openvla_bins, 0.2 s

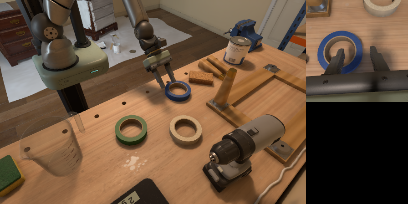R 62 -81 718, 44 89 13, -77 44 -46, 50. Camera 519, 3 -70 -71

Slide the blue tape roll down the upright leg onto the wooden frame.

129 131 128 128 128 128 115
